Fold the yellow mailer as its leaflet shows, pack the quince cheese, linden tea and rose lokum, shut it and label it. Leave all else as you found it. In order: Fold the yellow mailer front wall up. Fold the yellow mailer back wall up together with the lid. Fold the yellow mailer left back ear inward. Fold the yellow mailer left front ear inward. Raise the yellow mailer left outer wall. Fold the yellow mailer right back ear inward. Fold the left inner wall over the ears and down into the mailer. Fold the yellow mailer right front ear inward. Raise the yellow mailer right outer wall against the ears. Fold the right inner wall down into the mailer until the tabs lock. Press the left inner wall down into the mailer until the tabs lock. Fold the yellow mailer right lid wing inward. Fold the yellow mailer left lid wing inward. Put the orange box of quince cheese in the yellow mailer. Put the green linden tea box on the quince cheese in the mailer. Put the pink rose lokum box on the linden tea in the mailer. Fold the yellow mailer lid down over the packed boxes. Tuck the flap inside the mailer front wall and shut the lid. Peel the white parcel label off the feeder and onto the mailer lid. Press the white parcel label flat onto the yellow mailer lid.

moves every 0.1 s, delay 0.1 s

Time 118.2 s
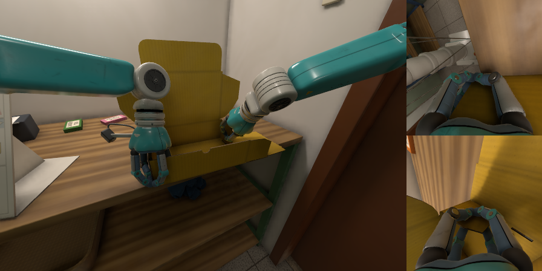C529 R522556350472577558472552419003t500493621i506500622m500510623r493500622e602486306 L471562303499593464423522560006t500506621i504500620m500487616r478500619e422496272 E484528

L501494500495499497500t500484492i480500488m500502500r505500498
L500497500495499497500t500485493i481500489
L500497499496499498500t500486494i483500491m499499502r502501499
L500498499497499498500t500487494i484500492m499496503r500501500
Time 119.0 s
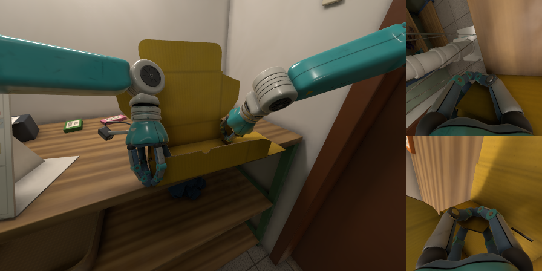C529 R521556350472577558472551419003t500493621i506500622m500510623r493500622e602486306 L471559302505589456423532556009t500506625i505500626m500483620r473500621e422497272 E484528

Lt500488495i484500494
Li484500493m500501500
Lt500486493i482500491m500502499r502500499
Lt500485492i480500490m500504498r504500499
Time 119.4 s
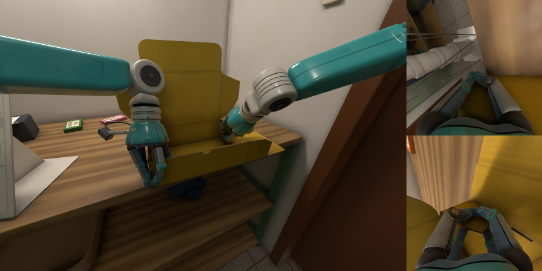C529 R521556350472577558472551419003t500493621i506500622m500510623r493500622e602486306 L471559302505589456423532556010t500507626i504500627m500483620r472500621e422497272 E484528

L500501501t500482490i478500487m500506497r507500498
L500505502t500481489i476500486m500507497r509500498
R500500501500500500500 L500499500t500480488i476500486m500506497r509500497
Lm500505498r507500498
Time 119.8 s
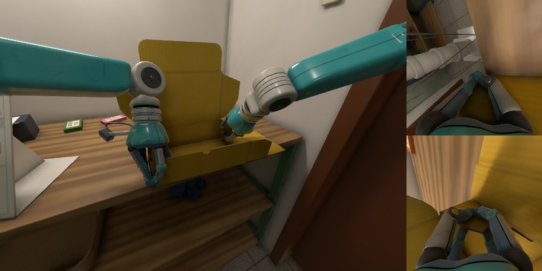C529 R522556350472577558472552419003t500493621i506500622m500510623r493500622e602486306 L471560302505589456423532556006t500507626i501500626m500487618r475500620e423497272 E484528

R500500500 Lt500480488r506500498
Lt500481488i478500486m500503499
Lt500482488
L500500500t500487492i487500492m500496502r499500500
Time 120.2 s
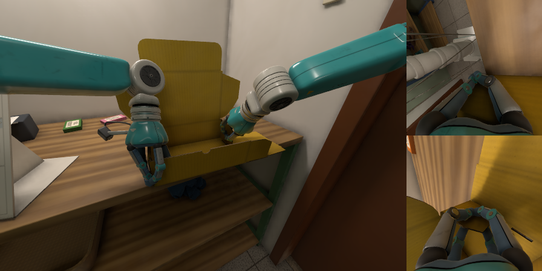C529 R522556350472576558472551419003t500493621i506500622m500510623r493500622e602486305 L471559302505589456423532556005t500507626i500500626m500489618r476500620e422497271 E484528

L500504501501500499500t500491495i492500496m500491504r493500502
L499507501t500485492i483500490m500498501r501500500
L499508500501500500500t500480488i474500484m500509495r509500497
L499509499
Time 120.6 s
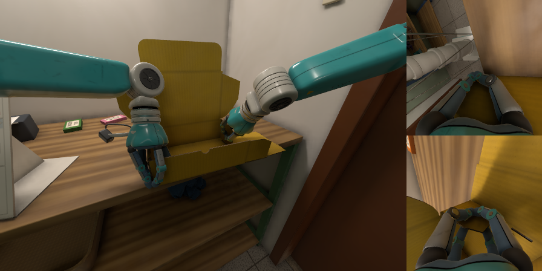C529 R522556350472576558472551419003t500493621i506500622m500510623r493500622e602486305 L470561302506590457424532556010t500507625i503500626m500483620r473500621e422498271 E484528

L499510499t500479488m500510495
L498511499m500505499
L498513498m500504499
L497514498t500478488i474500484
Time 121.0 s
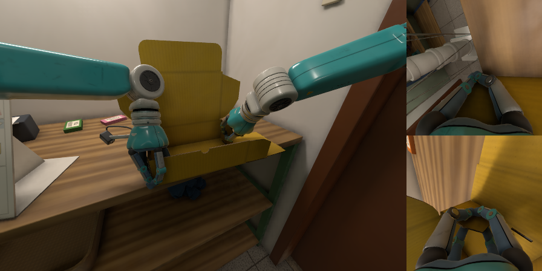C529 R522556350472576558472552419003t500493621i506500622m500510623r493500622e602487305 L471562302506591459424531557004t500507626i502500626m500489617r477500619e422498271 E484528

L497514498
L497514498
L498515498t500478487
hold
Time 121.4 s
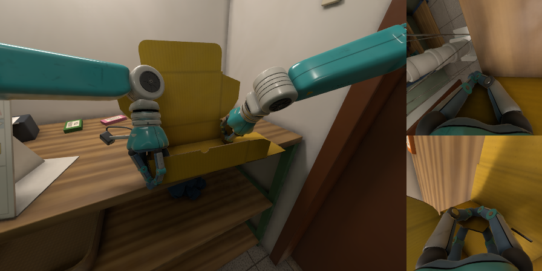C529 R522556350472576558472552419003t500493621i506500622m500510623r493500622e602487306 L470562303505591459424530558004t500507626i502500626m500490617r478500619e421498271 E484528

hold
hold
Lm500497500r504500501
Lr502500501
Lm500497500
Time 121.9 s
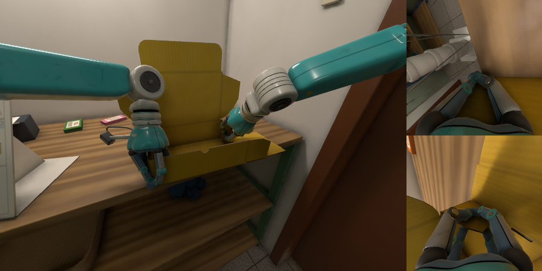C529 R522556350472576558472552419003t500493621i506500622m500510623r493500622e602487306 L470562303505591460424530558005t500507626i502500626m500488617r479500619e421498271 E484528

Lm500497499
Lm500497499
Lm500497499
Lm500497499r501500500
Lm500496500
hold
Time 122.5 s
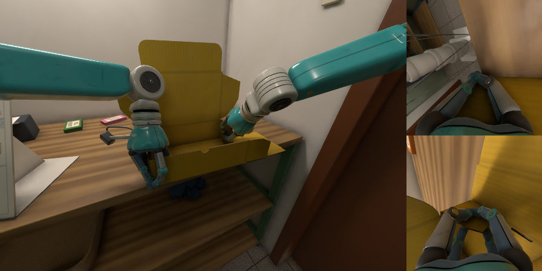C529 R522556350472576558472552419003t500493621i506500622m500510623r493500622e602487306 L470562303505591459424530558010t500507626i502500626m500483616r479500618e422498271 E484528

hold
Lm500493503
Lm500493503
L498511497m500493503
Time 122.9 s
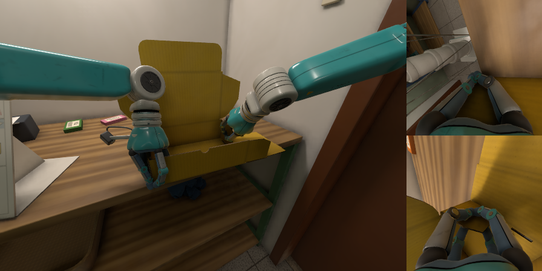C529 R522556350472576558472552419003t500493621i506500622m500510623r493500622e602487306 L470562303504591460424529558014t500507626i502500626m500479617r480500618e422498271 E484528

L498506495m500493502
L498501494m500495500
L499497493m500496499
L499495493496499499500
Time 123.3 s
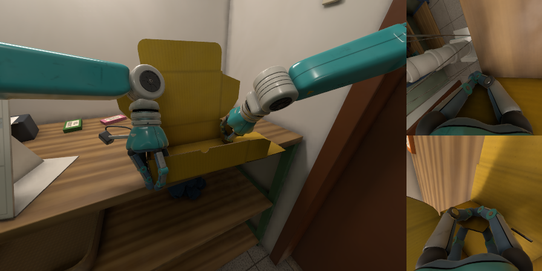C529 R521556349472576558472551419003t500493621i506500622m500510623r493500622e602486305 L470562302504591459424529558022t500507626i501500626m500471620r478500619e421498271 E484528

L499495496495500497500m500495500
L500496499494501496500m500495500
L499497500494500496500m500495500
Rm500470476r531500474 L499498500494500496500m500495500
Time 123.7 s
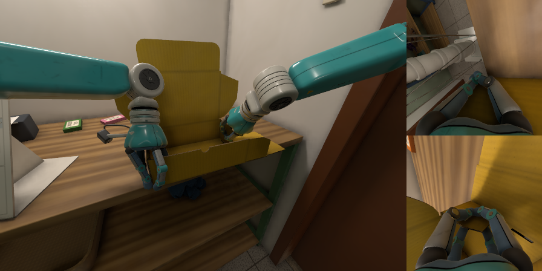C529 R521556349472576558472551419003t500493621i506500622m500510623r493500623e602486305 L470560300505588452425535556027t500507627i499500625m500466619r475500620e423498271 E484528

L499498500493501496500m500495500r504500499
Lm500495500
L500499499497500498500m500495500
Lm500495500
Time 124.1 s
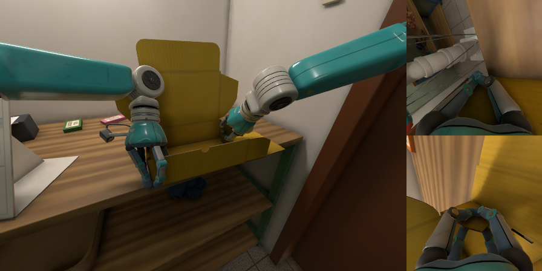C529 R521556349471577558473551419003t500493621i506500622m500510623r493500623e602486305 L470559301507585447427540555032t500507627i499500625m500462619r475500620e425499271 E484528

Lm500495499
Lm500495499r503500499
Lm500495499
Lm500495499
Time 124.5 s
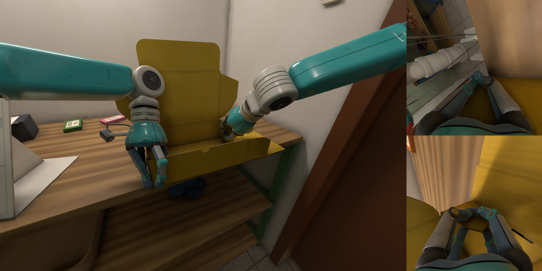C529 R521556349472577558473551419003t500493621i506500622m500510623r493500623e602486305 L470559301507584447427541555038t500507627i499500625m500456618r474500621e425499271 E484528

Lm500495499
L500501499
L500504500r503500499
L499506500
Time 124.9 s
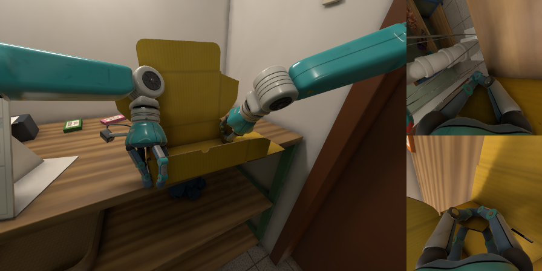C529 R521556349472577558473551419003t500493621i506500622m500510623r493500623e602486305 L470560301507584447427541555043t500507627i499500625m500451617r474500621e426499271 E484528

L499507501
L499510501
L498511501
L498512500
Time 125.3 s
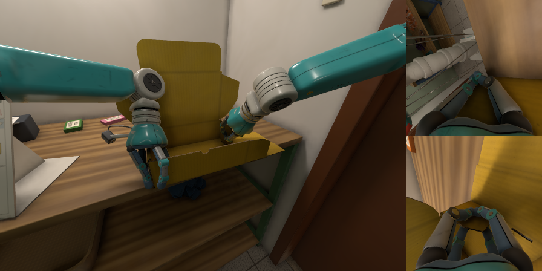C529 R521556350472576558472551419003t500493621i506500622m500510623r493500623e602487306 L470561301507585448427540556043t500507627i499500625m500450617r475500620e426499272 E484528

L499513500
hold
L499513499r502500500
hold
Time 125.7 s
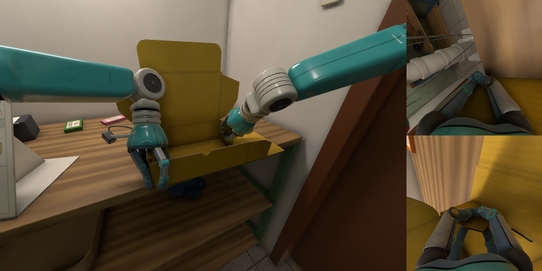C529 R521556350472576558472552419003t500493621i506500622m500510623r493500623e602487306 L470561302507586450427538557043t500507627i500500625m500450617r476500620e426499272 E484528

L499513499
Lr502500499
hold
hold
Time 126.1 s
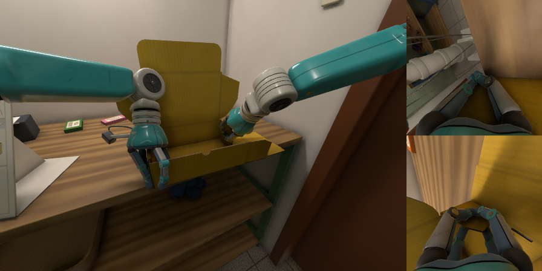C529 R521556350472576558472552419003t500493621i506500622m500510623r493500623e602487306 L470561302507587450427538557043t500507627i500500625m500450617r477500620e426499272 E484528

Lt500496497i499500500m500508506r493500504
Lt500497497i500500499
L498513498t500497497r494500503
Lt500494497m500502502r496500502
Lt500491495i492500496m500505500r500500501
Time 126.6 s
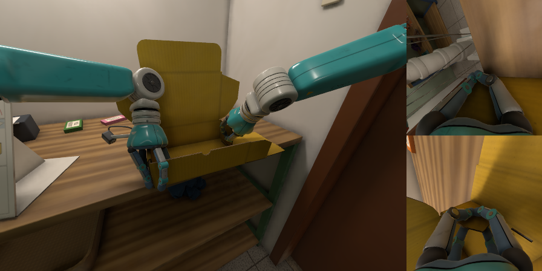C529 R521556350472576558472551419003t500493621i506500622m500510623r493500623e602487306 L470561302507587451427538557041t500509626i502500626m500455623r477500621e425499272 E484528

Lm500505500
hold
Lt500488493i486500492m500510499r505500499
Rr532500473 Lt500479487i473500482m500523495r517500493
Lt500471479i462500468m500534488r527500484
Lm500529490r524500486
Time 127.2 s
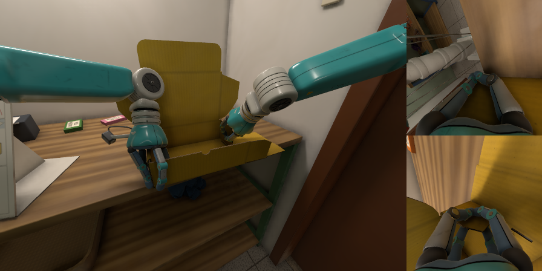C529 R521556350472576558472552419003t500493621i506500622m500510623r493500623e602487306 L470561302507587451427538557032t500508625i501500626m500463622r480500621e425499272 E484528

Lm500517494
L498513498m500504500
Lt500472480m500502501
Li463500469
Lm500504500
hold
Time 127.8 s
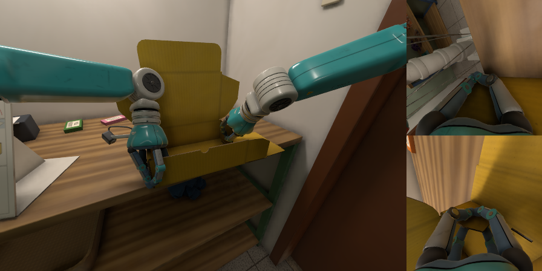C529 R521556350472576558472552419003t500493621i506500622m500510623r493500623e602487306 L470561302507587451427538557010t500507625i501500626m500483617r482500620e425499272 E484528

Lm500505499
Lm500505498
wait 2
L498513498492498500500
L498513498492498502500m500504499
L498513498492499502500
L498513499492499502500
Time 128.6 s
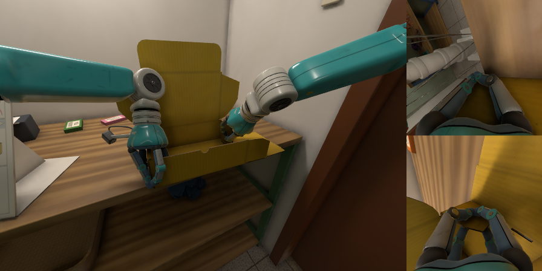C529 R521556350472576558472552419003t500493621i506500622m500510623r493500623e602487306 L470561302506587451426538556009t500507625i500500626m500484616r482500620e426499272 E484528

L499514499492499503500
L499514499491499504500
L499515499
L499516498492500503500
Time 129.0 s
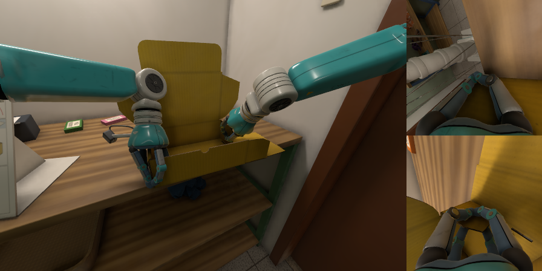C529 R522556350472576558472552419003t500493621i506500622m500510623r493500623e602487306 L470561303505586450425537555010t500507625i500500625m500483617r481500620e427499272 E484528

hold
hold
hold
R500501503 L500500502500500500500
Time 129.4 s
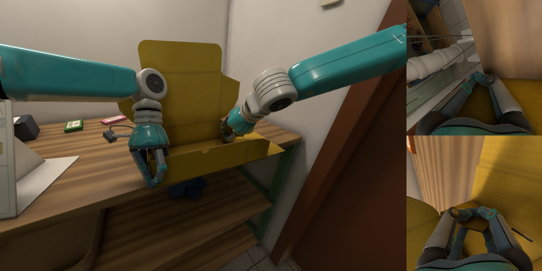C529 R522556350472576558472552419003t500493621i506500622m500510623r493500623e602487306 L470561303505587450425536556010t500507625i500500625m500483617r482500620e427499272 E484528

hold
L500501501t500473479i464500469
hold
Lt500474479
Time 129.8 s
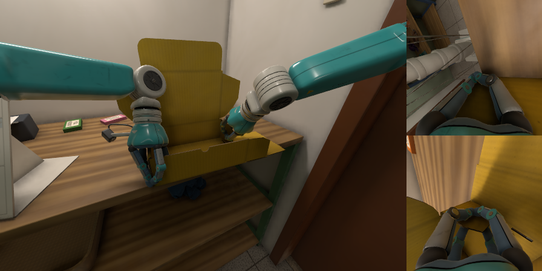C529 R522556350472576558472551419003t500493621i506500622m500510623r493500623e602486305 L470561303505588452426535557007t500507625i500500625m500486616r482500620e426499271 E484528

Lt500476481i466500472m500500501r521500488
Lt500482487i475500483m500491504r513500494
Lt500490493i486500492m500482506r503500499
Lt500496497i496500498m500475506r496500502
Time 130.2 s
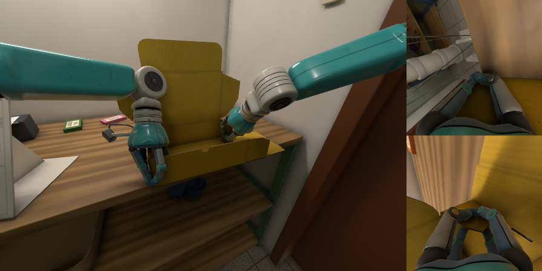C529 R522556350472576558472551419003t500493621i506500622m500510623r493500623e602486305 L470561303505588452425535557012t500507624i500500625m500482618r481500620e426499271 E484528

L501502498496500501500m500481503
R500501498500500500500 L501503496494500503500t500495496i495500497r497500501
L501504495494501503500t500495496
L501505496495501502500
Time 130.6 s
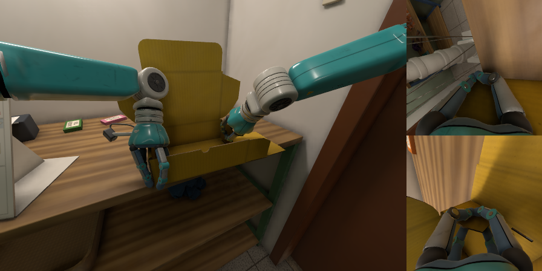C529 R522556350472576558472552419003t500493621i506500622m500510623r493500623e602487305 L470561302503586449424535555035t500509624i500500625m500461623r477500621e428499272 E484528

Lt500495497i496500498
hold
Lt500496497
hold
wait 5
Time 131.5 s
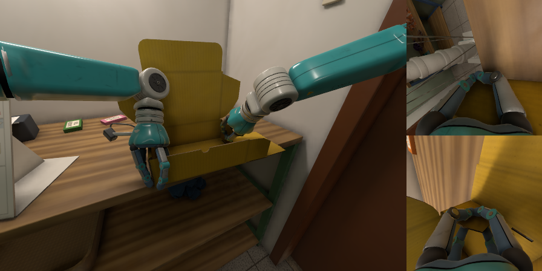C529 R522556350472576558472552419003t500493621i506500622m500510623r493500623e602487305 L470561302502586449424535554036t500510623i500500625m500460623r477500621e429499272 E484528

hold
hold
hold
hold
Rt500520486m500471477r532500472
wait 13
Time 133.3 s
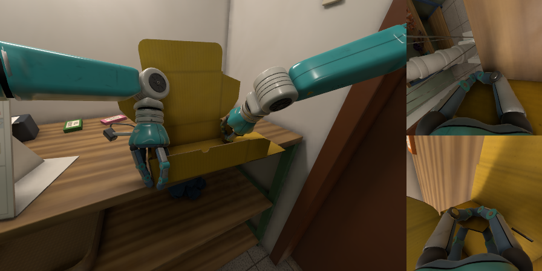C529 R522556350472576559472552419003t500493621i506500622m500510623r493500623e602487305 L470561302502586449424535554036t500510623i500500625m500460623r477500621e429499272 E484528

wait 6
L502503497
L502501498497501501500
L502500499
L502498500497500500500
L503497501
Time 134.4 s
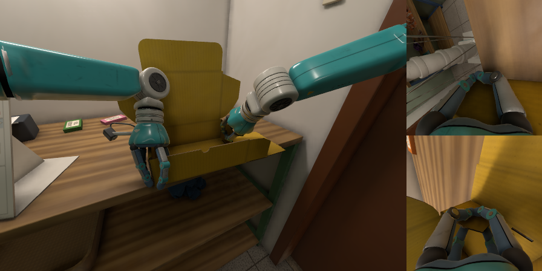C529 R522556350472576558472552419003t500493621i506500622m500510623r493500622e602487305 L470560302502585448423535554036t500510623i500500625m500460623r476500622e429498272 E484528

L502496501
hold
hold
hold
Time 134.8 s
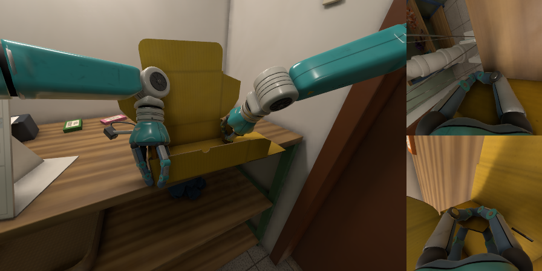C529 R522556350472576558471551419003t500493621i506500622m500510623r493500622e602487305 L470560303503585447423536553036t500510623i501500626m500460623r475500622e430498272 E484528

hold
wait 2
Lt500494498r492500500
Lt500493498i495500497r493500499
Lt500492498i494500497r494500498
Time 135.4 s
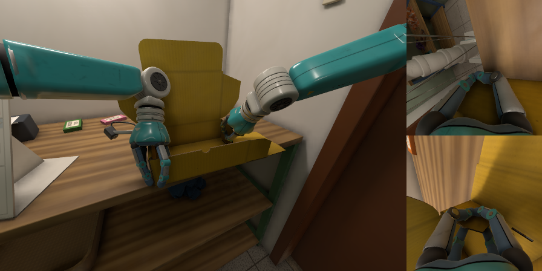C529 R522556350472576558471552419003t500493621i506500622m500510623r493500622e602487305 L470560302503584446423536553036t500510623i501500625m500460623r474500622e431498272 E484528

Lt500491497r494500498
Lt500491497r492500499
Lt500491497r492500501
Li493500497r495500502
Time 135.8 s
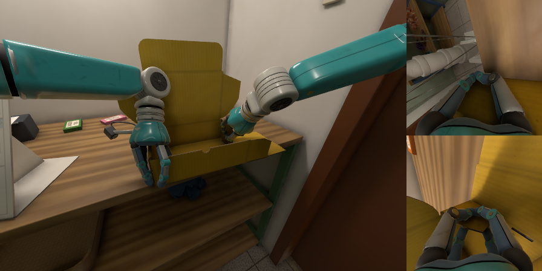C529 R522556350472576558471552419003t500493621i506500622m500510623r493500622e602487305 L470560302503584446423536553035t500508624i501500626m500460623r466500620e431498272 E484528

Lt500490496r500500502
Lt500490496r505500502
Lr506500502
L501499499500500500500
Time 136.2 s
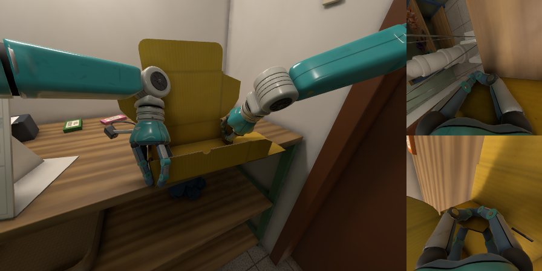C529 R522556350472576558471552419003t500493621i506500622m500510623r493500622e602487305 L470559303503584446423536553035t500508625i502500626m500460623r466500621e431498272 E484528

Lr504500502
Lr502500501
Lr499500500
Lr496500499
